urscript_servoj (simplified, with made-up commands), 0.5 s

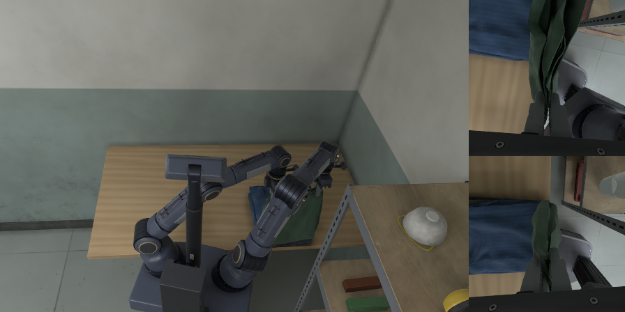R joints -14 15 -42 77 -12 86 -138, 403 -440 355, -9 -3 -100, -92 -38 10, 8. L joints -72 60 -29 47 18 95 164, 328 -254 354, -9 -3 -100, -92 -38 9, 5. Torso joints 554. Base. Camera -748 -176 1603, 71 7 -70, 17 -98 8
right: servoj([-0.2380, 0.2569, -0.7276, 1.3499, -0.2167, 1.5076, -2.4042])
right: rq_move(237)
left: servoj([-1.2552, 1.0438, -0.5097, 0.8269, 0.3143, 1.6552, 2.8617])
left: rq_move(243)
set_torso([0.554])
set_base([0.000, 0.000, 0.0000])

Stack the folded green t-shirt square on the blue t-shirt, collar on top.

right: servoj([-0.2016, 0.3913, -0.7084, 1.2795, -0.1699, 1.5031, -2.3689])
right: rq_move(238)
left: servoj([-1.1530, 1.0811, -0.4891, 0.8012, 0.3329, 1.6471, 2.7710])
left: rq_move(255)
set_base([0.000, 0.000, -0.0001])
